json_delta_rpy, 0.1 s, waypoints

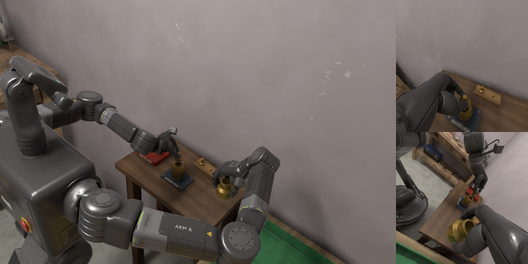R 455 -301 156, 0 0 -100, 0 100 0, 49, tips 15 14 124, 24 78 125, 7 78 125, -10 43 56, -22 42 51. L 483 -54 141, 39 -41 -82, -72 -70 0, 0, tips 15 -37 124, 16 -59 125, 6 -45 62, -10 -42 56, -22 -42 51. Base. Camera -246 -673 1040, 63 46 -63, 64 -77 8

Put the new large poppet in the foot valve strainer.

{"right": {"position": {"x": 0.0, "y": 0.5, "z": 0.5}, "grip": 0.36, "thumb": {"thumb_x": 3.2, "thumb_y": 34.0, "thumb_z": -9.1}, "index": {"index_x": -2.1, "index_y": -17.9, "index_z": -3.9}, "middle": {"middle_x": -0.3, "middle_y": -15.9, "middle_z": -4.9}, "ring": {"ring_x": -0.1, "ring_y": 0.3, "ring_z": -0.2}, "little": {"little_x": 0.7, "little_y": -0.8, "little_z": 0.5}}, "left": {"position": {"x": -1.5, "y": -1.3, "z": -6.0}, "thumb": {"thumb_x": 1.0, "thumb_y": -9.3, "thumb_z": -2.6}, "index": {"index_x": 1.3, "index_y": 8.2, "index_z": -2.5}, "middle": {"middle_x": 0.0, "middle_y": 0.0, "middle_z": -0.1}, "ring": {"ring_x": -0.1, "ring_y": -0.3, "ring_z": -0.1}, "little": {"little_x": 0.4, "little_y": 0.0, "little_z": -0.1}}, "base": {"forward": 0.3, "left": -0.6, "turn_left": 0.0}}
